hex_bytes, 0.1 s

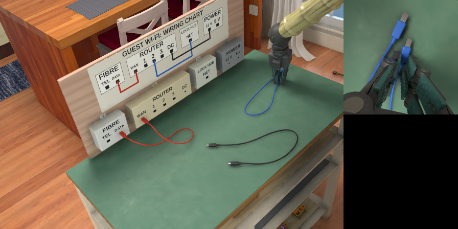R 337 949 1282, 8 99 13, 86 0 -52, 12. Camera 970, -9 64 76, 99 13 0

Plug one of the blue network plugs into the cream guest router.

800800800800800800FFF
